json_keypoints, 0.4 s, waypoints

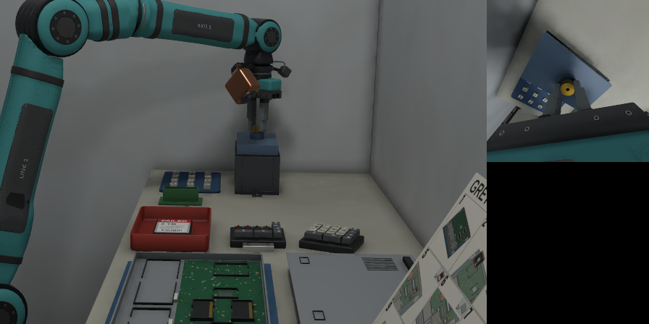R 702 319 156, 0 0 -100, 61 -79 0, 23. Camera 227 -1626 501, 22 95 -21, 98 -22 2
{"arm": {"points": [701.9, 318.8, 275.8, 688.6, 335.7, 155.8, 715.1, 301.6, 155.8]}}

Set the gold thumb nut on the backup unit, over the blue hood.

{"arm": {"points": [703.6, 320.3, 275.9, 681.4, 336.9, 155.9, 725.3, 303.1, 156.0]}}
